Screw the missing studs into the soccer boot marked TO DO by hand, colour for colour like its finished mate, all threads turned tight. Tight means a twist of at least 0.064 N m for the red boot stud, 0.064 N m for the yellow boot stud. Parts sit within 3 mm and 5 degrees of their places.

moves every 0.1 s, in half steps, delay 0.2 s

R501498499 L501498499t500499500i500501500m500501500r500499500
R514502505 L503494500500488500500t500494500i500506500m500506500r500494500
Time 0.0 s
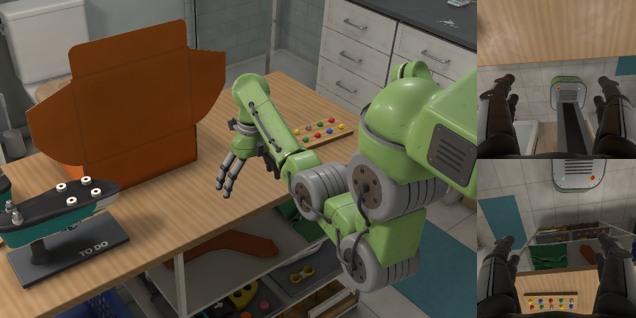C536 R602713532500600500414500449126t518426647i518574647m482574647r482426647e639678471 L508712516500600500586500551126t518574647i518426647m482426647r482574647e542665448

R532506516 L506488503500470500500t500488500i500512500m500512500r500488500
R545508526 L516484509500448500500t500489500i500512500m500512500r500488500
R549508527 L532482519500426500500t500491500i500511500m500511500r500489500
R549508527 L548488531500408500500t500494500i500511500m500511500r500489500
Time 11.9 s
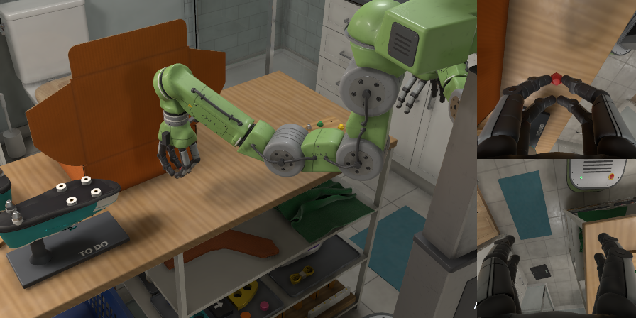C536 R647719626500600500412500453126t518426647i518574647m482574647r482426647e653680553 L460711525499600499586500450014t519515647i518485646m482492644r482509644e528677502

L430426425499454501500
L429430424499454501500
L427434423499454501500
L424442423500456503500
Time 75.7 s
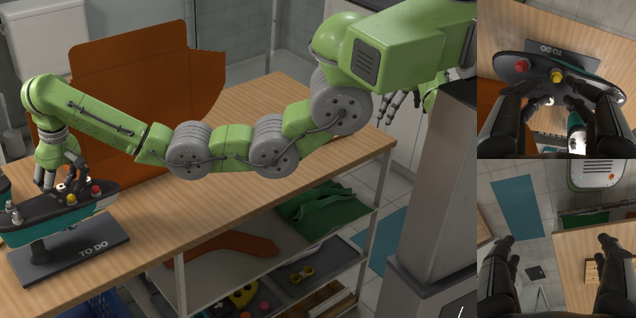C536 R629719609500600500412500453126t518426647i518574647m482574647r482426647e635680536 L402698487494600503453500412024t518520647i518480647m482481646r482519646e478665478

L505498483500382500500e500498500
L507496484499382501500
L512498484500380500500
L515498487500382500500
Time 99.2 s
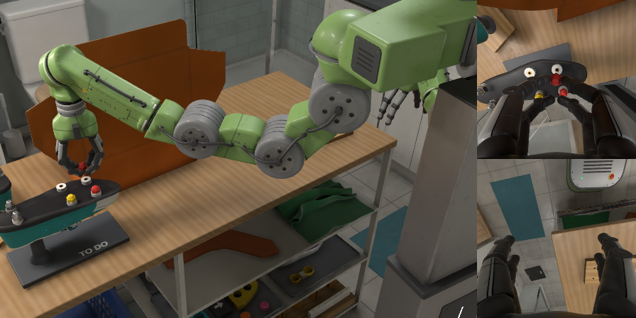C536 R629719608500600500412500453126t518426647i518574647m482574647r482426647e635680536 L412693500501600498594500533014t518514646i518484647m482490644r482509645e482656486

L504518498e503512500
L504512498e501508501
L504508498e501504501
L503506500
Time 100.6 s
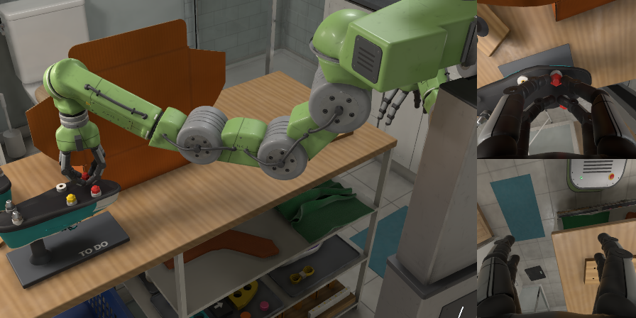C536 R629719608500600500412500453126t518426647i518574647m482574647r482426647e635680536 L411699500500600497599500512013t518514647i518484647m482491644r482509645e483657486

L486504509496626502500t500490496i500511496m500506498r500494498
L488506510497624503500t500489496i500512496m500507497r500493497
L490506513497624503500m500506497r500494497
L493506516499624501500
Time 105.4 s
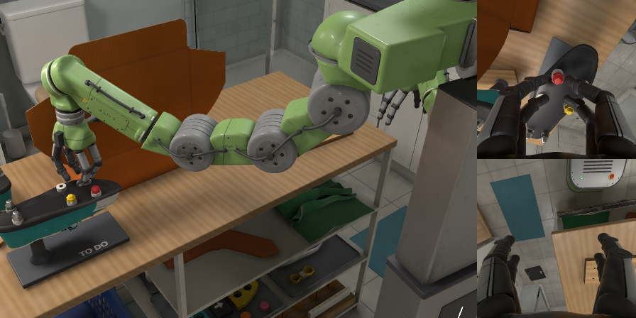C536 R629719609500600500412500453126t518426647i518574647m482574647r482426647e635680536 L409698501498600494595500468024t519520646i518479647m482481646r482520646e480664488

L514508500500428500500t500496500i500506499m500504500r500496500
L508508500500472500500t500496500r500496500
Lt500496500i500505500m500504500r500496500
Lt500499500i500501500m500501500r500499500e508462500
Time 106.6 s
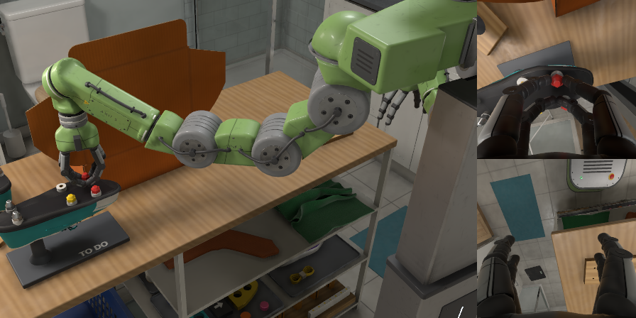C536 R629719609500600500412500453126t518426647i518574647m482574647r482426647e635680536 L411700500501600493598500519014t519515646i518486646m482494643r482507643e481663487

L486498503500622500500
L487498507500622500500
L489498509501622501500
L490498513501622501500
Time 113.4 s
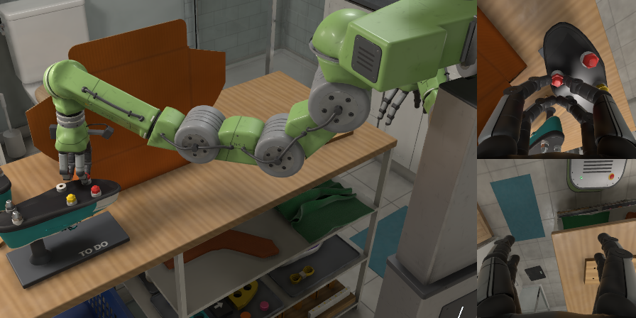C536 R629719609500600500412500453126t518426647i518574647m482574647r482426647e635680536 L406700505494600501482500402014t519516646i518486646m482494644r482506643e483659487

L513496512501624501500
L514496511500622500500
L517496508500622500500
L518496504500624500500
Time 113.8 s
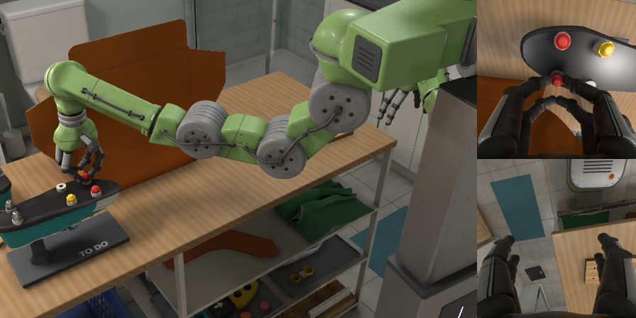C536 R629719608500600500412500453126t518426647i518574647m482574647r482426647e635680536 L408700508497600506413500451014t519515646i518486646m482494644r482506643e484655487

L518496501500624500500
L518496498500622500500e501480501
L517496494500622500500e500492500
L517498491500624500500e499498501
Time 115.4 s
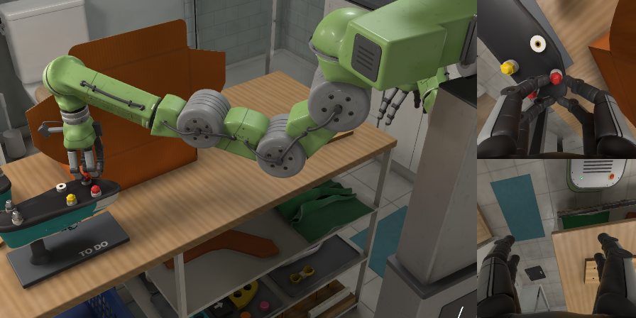C536 R629719609500600500412500453126t518426647i518574647m482574647r482426647e635680536 L415698505507600501481500598020t519518646i518481647m482490644r482509644e484651487

Re500498503 L492498512500380500500m500492502r500508502e493520502
L490498510500380500500t500501501
L489496506500380500500m500497501r500503501
L489496503500380500500m500498501r500502501e496518502
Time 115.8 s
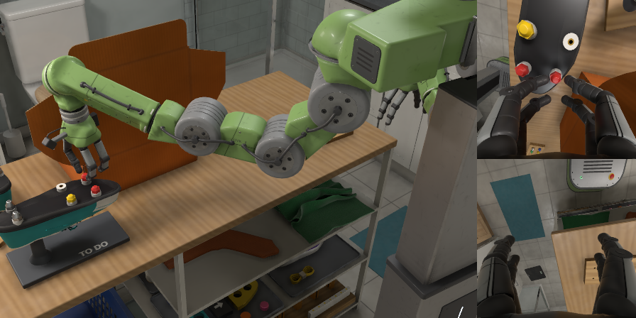C536 R629719609500600500412500453126t518426647i518574647m482574647r482426647e635680536 L412698508504600506413500549023t519519646i518480647m482482646r482518646e483656487

L487498499500380500500
L487498496500380500500
L487498493500378500500
L488498489499378501500
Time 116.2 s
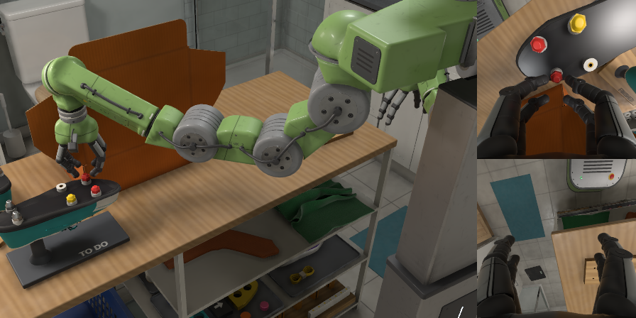C536 R629719609500600500412500453126t518426647i518574647m482574647r482426647e635680536 L409698509498600507406500467024t519520647i518480647m482480647r482519646e481660487

L491498486499380501500
L495498485500380500500
L500498483500380500500
L501496482500380500500
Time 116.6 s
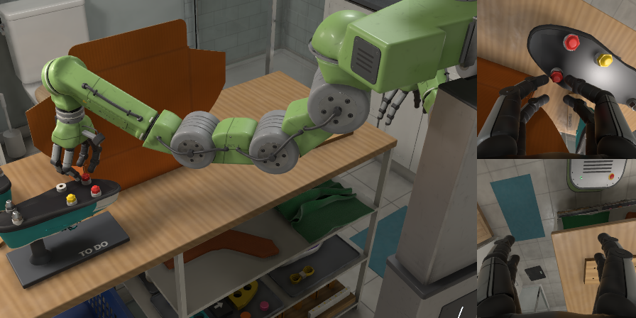C536 R629719609500600500412500453126t518426647i518574647m482574647r482426647e635680536 L406698506494600502464500407024t519520647i518480647m482480647r482519647e480664488

L505498483500380500500
L508496483500380500500
L512498484499382501500
L515498487499382501500
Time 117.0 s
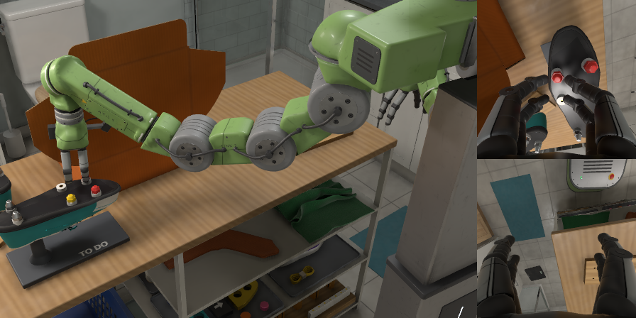C536 R629719609500600500412500453126t518426647i518574647m482574647r482426647e635680536 L407698502494600497548500412024t519520647i518480647m482480647r482519647e479666488

L517498491500380500500
L520498494500380500500
L521500495500380500500
L520506499500388500500t500496500i500503500m500503500r500497500
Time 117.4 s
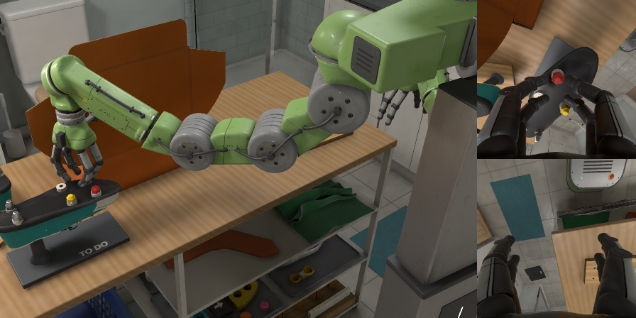C536 R629719609500600500412500453126t518426647i518574647m482574647r482426647e635680536 L409698500498600493598500479024t519520647i518480647m482480647r482519647e480664488

L514508500500428500500t500494500i500505500m500505500r500495500
L506506500500472500500i500505500
L503504500t500498500i500502500m500502500r500498500
Lt500496498i500504498m500504498r500496498
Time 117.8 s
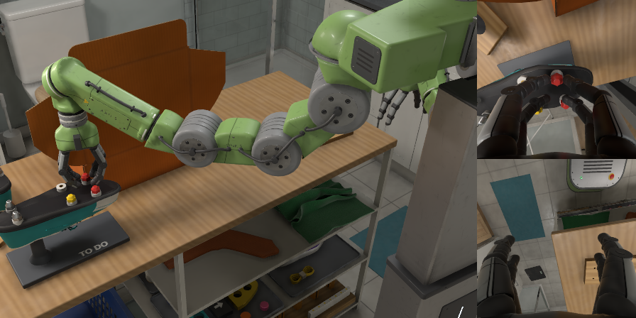C536 R629719609500600500412500453126t518426647i518574647m482574647r482426647e635680536 L412700500502600493595500532016t519516647i518484647m482484647r482516647e481663487

Lt500492496i500509496m500508496r500492496
Lt500490496i500512495m500511495r500489495
L501498499500508500500i500512495
L497496497500548500500t500490496i500513495m500506498r500494498
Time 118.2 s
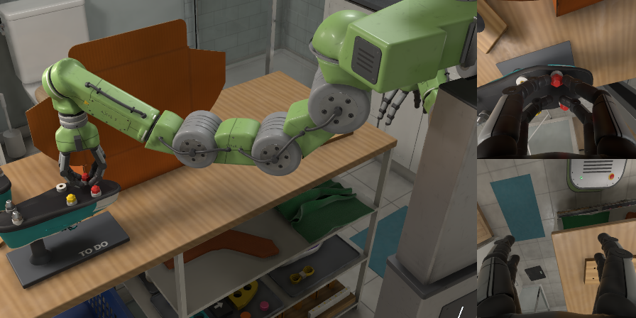C536 R629719609500600500412500453126t518426647i518574647m482574647r482426647e635680536 L412700500502600493595500532014t519515646i518485646m482491643r482509643e481663487

L490498496500594500500
L486498500501618501500
L486498503501622501500
L487498507500622500500
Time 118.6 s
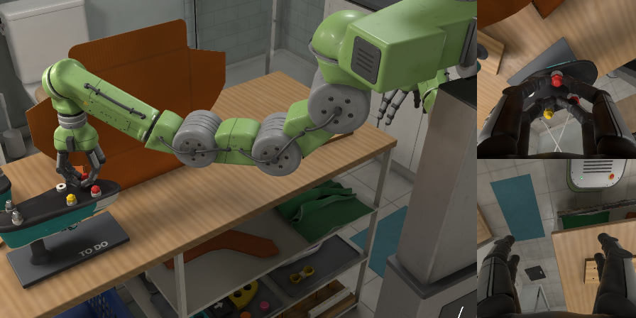C536 R629719609500600500412500453126t518426647i518574647m482574647r482426647e635680536 L409700500499600493597500478013t519515646i518486646m482493643r482506643e481662487

L488498510500622500500
L490498513501622501500
L495498514501622501500
L499496516501622501500
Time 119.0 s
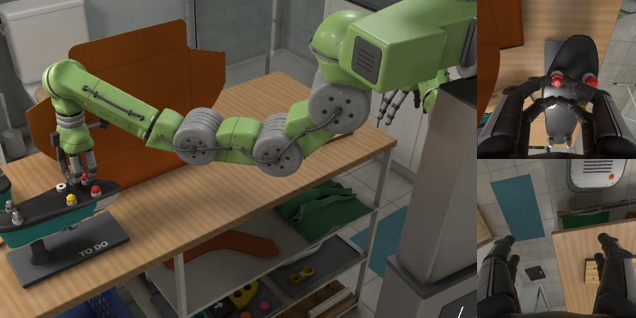C536 R629719609500600500412500453126t518426647i518574647m482574647r482426647e635680536 L407700502494600497545500411013t519515646i518486646m482493643r482506643e482661487

L502498516500622500500
L505498515500622500500
L507496515501622501500
L513496512501622501500
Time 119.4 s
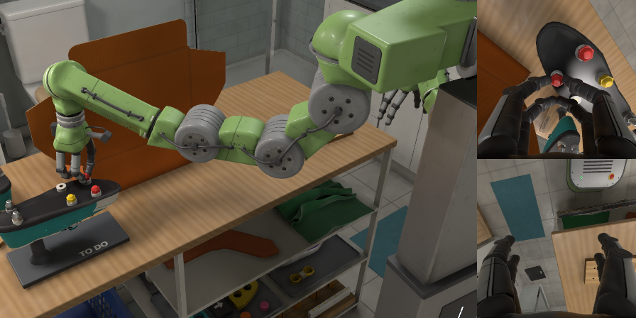C536 R629719609500600500412500453126t518426647i518574647m482574647r482426647e635680536 L407700506494600503460500408013t519515646i518486646m482493643r482506643e483658487

L514498511501622501500
L517498508500622500500
L520496505500622500500
L521498501500622500500
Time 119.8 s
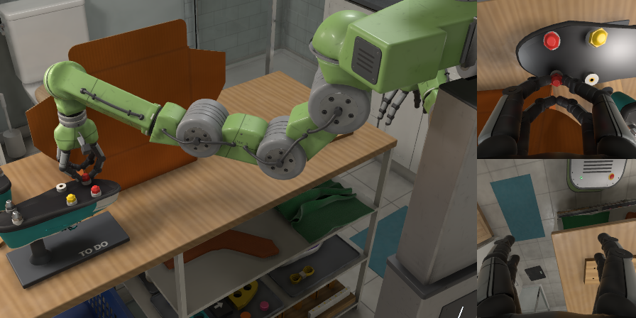C536 R629719608500600500412500453126t518426647i518574647m482574647r482426647e635680536 L409700508498600507404500472013t519514646i518485646m482493643r482506643e484654487

L520498497500624500500e503482500
L518496492500624500500e499492501
L517496491500622500500e499498501
L515498487500622500500e499500501
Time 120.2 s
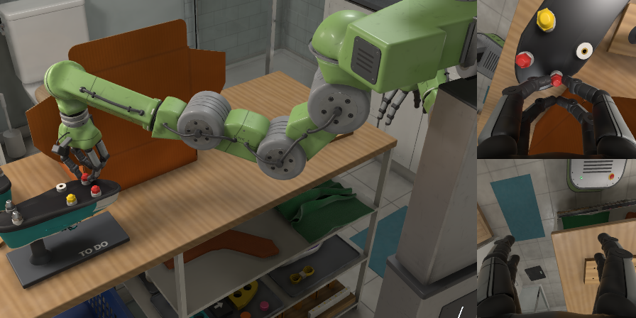C536 R629719609500600500412500453126t518426647i518574647m482574647r482426647e635680536 L413700508504600506417500556013t519514646i518485646m482493643r482506643e485650487

L512498484500622500500e499498501
L508496483500622500500e497496500
L505496483500614500500t499494498i500511496m500503499r500497499e499494501
L503496489500574500500t500498499i500504499m500501500r500499500
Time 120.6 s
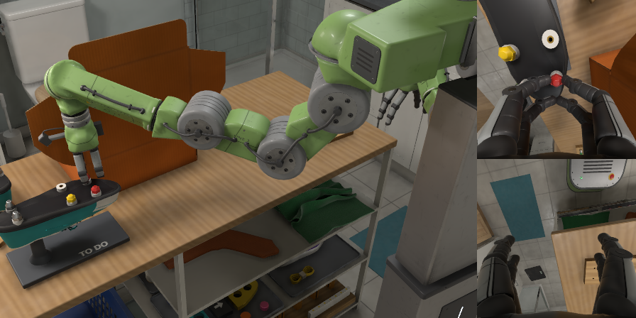C536 R629719609500600500412500453126t518426647i518574647m482574647r482426647e635680536 L415700505507600501490500599013t519514646i518485646m482493643r482506643e485650487

L503494494t500501500i500499500m500499500r500501500
L503490500500494500500t500501500m500499500r500501500
L504486504500472500500t500501500i500498500m500498500r500502500
L503486508500436500500t500502500i500498500m500497500r500503500
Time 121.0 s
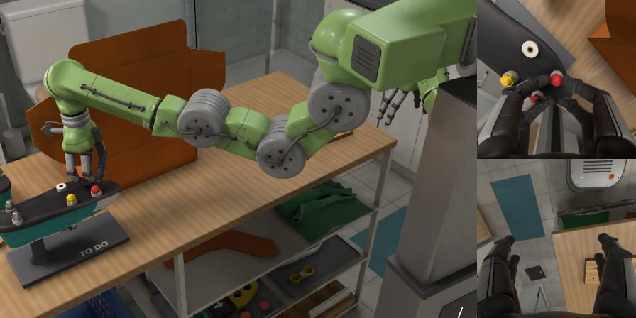C536 R629719609500600500412500453126t518426647i518574647m482574647r482426647e635680536 L415700503507600499520500598017t519516646i518483646m482492643r482507643e485649487

L502492513500402500500t500503500i500497500m500495501r500505501
L499496516500384500500t500503500i500498500m500492502r500508502
L496498516500380500500m500492503r500508503e494524503
L493498513500380500500m500493502r500507502e496520502
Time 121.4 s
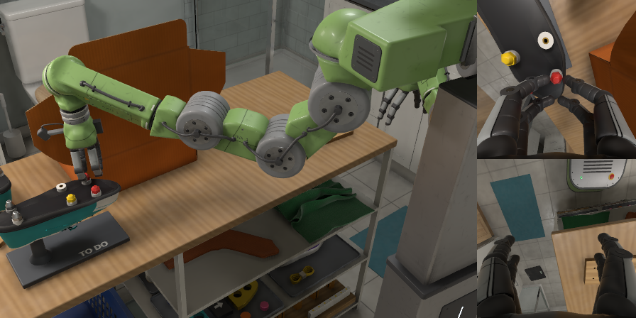C536 R629719609500600500412500453126t518426647i518574647m482574647r482426647e635680536 L414698506506600503460500592022t519519646i518481646m482488644r482512644e484652487

L489496509500380500500t500501500
L487496505500382500500i500499500m500497501r500503501
L487496502500380500500
L487500499500380500500e497520500
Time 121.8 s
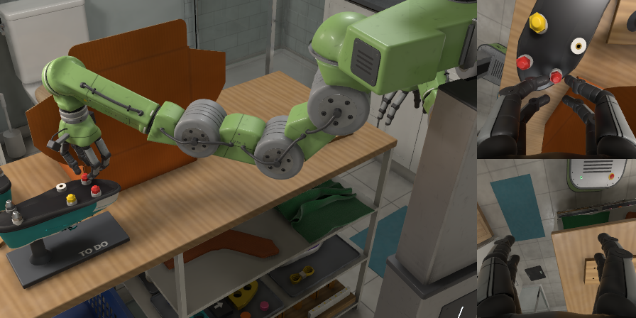C536 R629718609500600500412500453126t518426647i518574647m482574647r482426647e635680536 L411698509502600507404500530023t519520646i518481646m482481646r482519646e482657487

L486498498499380501500
L487498493499380501500
L490496490500380500500
L494498486501380501500
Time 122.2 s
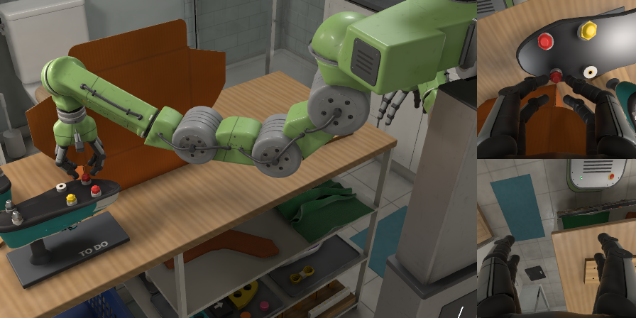C536 R629719609500600500412500453126t518426647i518574647m482574647r482426647e635680536 L408698508496600505415500447024t519520646i518480646m482480647r482520647e481661488

L495498485500380500500
L498498482500380500500
L500496483500382500500e497500503
L505498483500380500500e501494501
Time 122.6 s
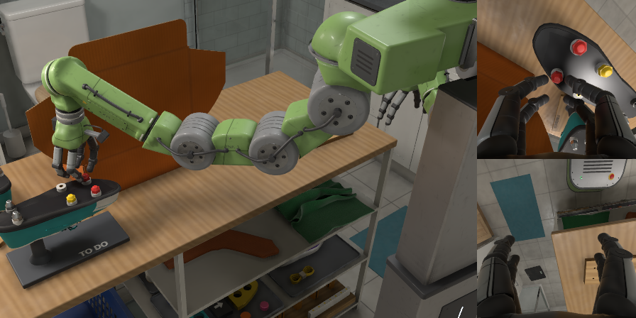C536 R629719609500600500412500453126t518426647i518574647m482574647r482426647e635680536 L406698505493600501485500401024t519520646i518480646m482480647r482520647e480665488

L509498484500380500500
L514498485500380500500
L515498487500380500500
L517498488500380500500
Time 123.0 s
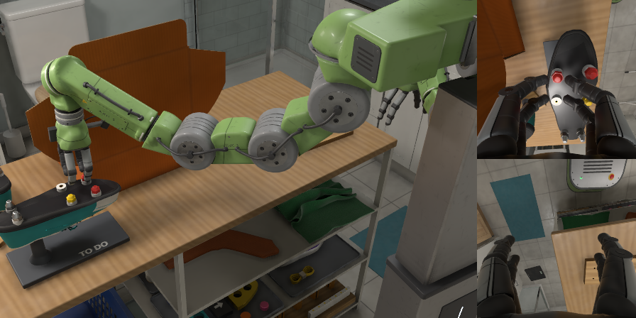C536 R629719609500600500412500453126t518426647i518574647m482574647r482426647e635680536 L407698502495600496565500424024t519520646i518480646m482480647r482520647e480665488

L518498492499380499500
L521502495499380499500
L520506499500388500500t500497500i500502500m500503500r500497500
L514508500500428500500t500495500i500504500m500505500r500495500
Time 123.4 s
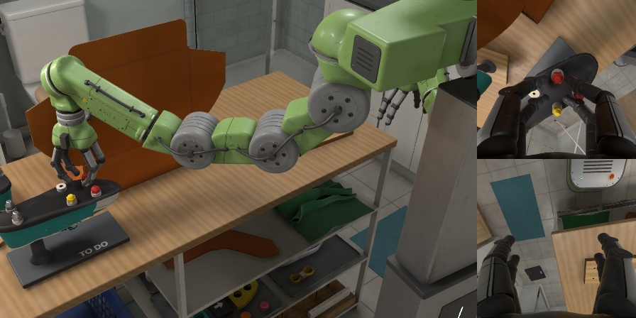C536 R629719609500600500412500453126t518426647i518574647m482574647r482426647e635680536 L410698500500600493600500500024t519520646i518480646m482480647r482520647e481662487

L506506500500472500500i500504500m500505500
L503504500t500495500i500504500m500505500r500496500
Lt500499500i500502500m500501500r500499500
Lt500496498i500504498m500505498r500495498
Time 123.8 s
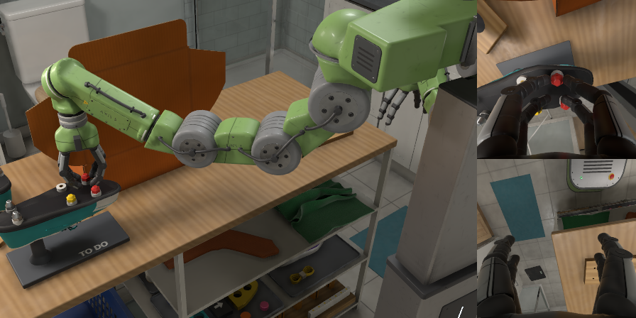C536 R629719609500600500412500453126t518426647i518574647m482574647r482426647e635680536 L412700500503600494595500531017t519516647i518484646m482485647r482515647e481663487

Lt500493497i500509496m500509496r500491496
L501498499500506500500t500490496i500513495m500513495r500487495
L497498497500546500500
L490498496500588500500t500490497i500512496
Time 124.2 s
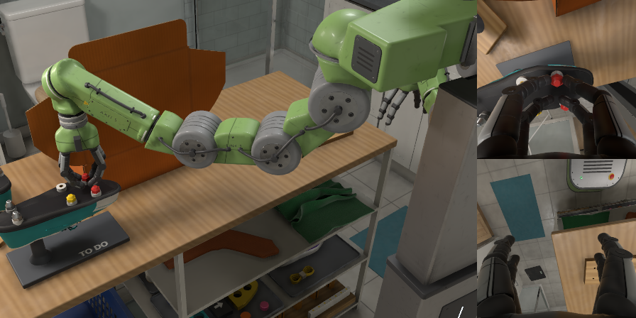C536 R629719609500600500412500453126t518426647i518574647m482574647r482426647e635680536 L412700500503600494595500530014t519515646i518485645m482493644r482507643e481663487

L487498499501610501500
L487496502500614503500
L489498506500616503500t499490496
L489498509500616500500
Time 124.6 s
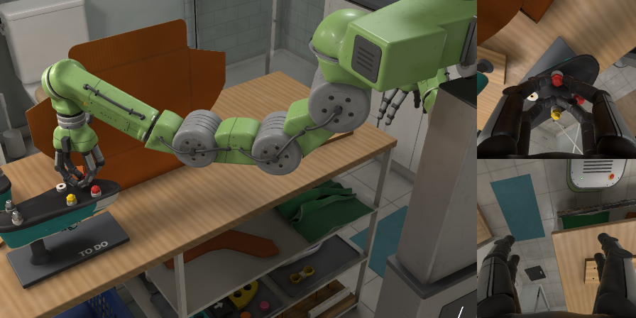C536 R629719609500600500412500453126t518426647i518574647m482574647r482426647e635680536 L409700500497600494592500461013t519515647i518485646m482494644r482506643e482662487

L490498510500614500500
L493498513500614500500
L496498516501616501500
L499498516501616501500
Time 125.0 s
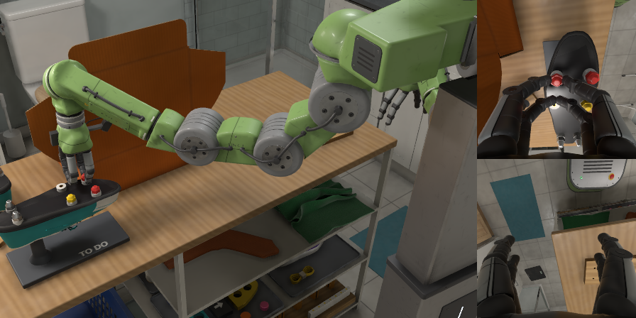C536 R629719609500600500412500453126t518426647i518574647m482574647r482426647e635680536 L407700503494600498533500406013t518515646i518485646m482494644r482506643e482661487

L502498516501616501500
L506498514500614500500
L509498514500614500500
L512498514501616501500
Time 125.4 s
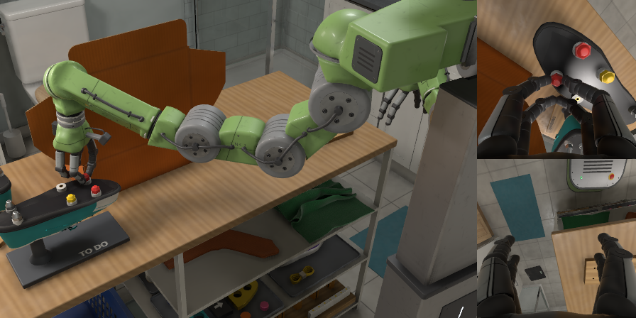C536 R629719608500600500412500453126t518426647i518574647m482574647r482426647e635680536 L407700506494600503453500412013t518514646i518485646m482494644r482506643e483658487

L516498509501616501500
L517498508500616500500
L518498504500614500500i500514495
L518498501500614500500
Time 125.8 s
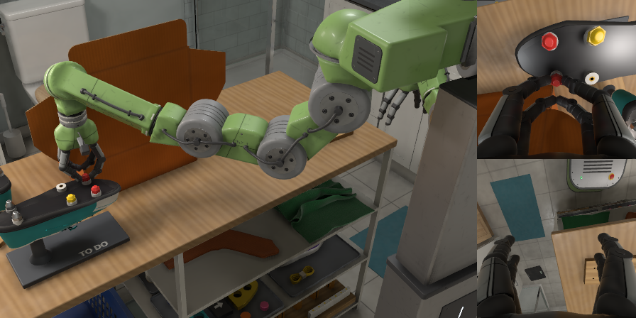C536 R629719608500600500412500453126t518426647i518574647m482574647r482426647e635680536 L409700508498600507403500476013t518514646i518485646m482494644r482506643e484654487

L520498497500616500500
L518498495500614500500e500490500
L515498493500602500500e499498501
L513498493500586500500e499498501
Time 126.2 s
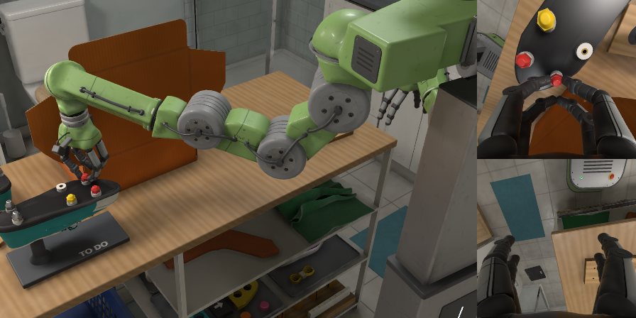C536 R629719609500600500412500453126t518426647i518574647m482574647r482426647e635680536 L413700508504600506416500554014t518514646i518485646m482494644r482506643e485650487

L510498493500568500500e499498501
L508498494500552500500e499500501
L506498497501528499500
L504498498501510499500
